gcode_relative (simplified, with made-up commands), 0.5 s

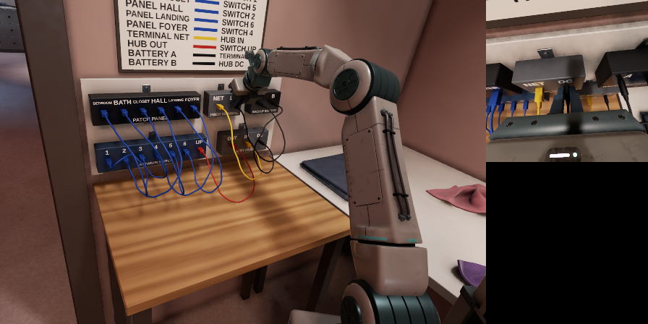R 370 -679 259, 39 -56 -73, -83 -56 -1, 11. Base. Camera 303 333 555, 2 -89 -45, -99 -8 11

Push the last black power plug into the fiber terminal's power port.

G91 G1 X-1.1 Y1.1 Z0.4 A0.0 B-0.1 C0.1 S23.5
